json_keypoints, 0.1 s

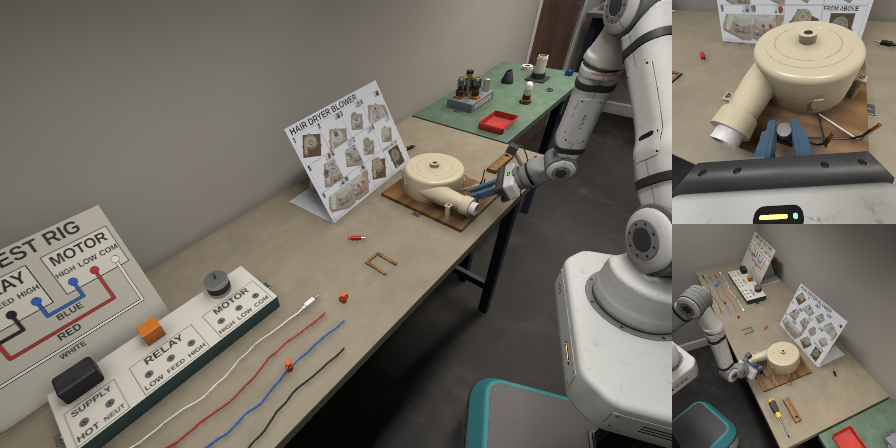R 361 -360 50, 82 -5 -57, -5 -100 1, 19. Base. Camera 395 580 701, 31 -70 -64, -94 -33 -8
{"arm": {"points": [263.2, -354.0, 118.4, 362.4, -340.0, 49.5, 360.4, -379.1, 49.8]}, "base": [0.0, 0.0, 0.000]}

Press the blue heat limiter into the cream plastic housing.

{"arm": {"points": [263.1, -354.0, 116.7, 361.9, -349.6, 47.9, 360.9, -369.6, 48.1]}}
